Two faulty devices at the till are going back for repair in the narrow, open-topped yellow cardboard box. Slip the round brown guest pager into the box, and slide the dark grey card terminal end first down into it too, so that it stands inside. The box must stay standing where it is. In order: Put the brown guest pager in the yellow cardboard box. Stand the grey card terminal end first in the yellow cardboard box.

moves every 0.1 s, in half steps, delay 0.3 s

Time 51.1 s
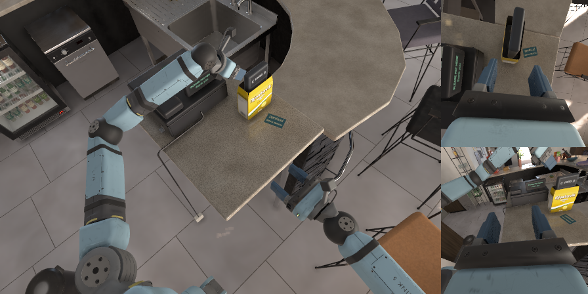C560 R525661320433500575575500567060e606660199 L497665424548576543567500426060e390666365

done
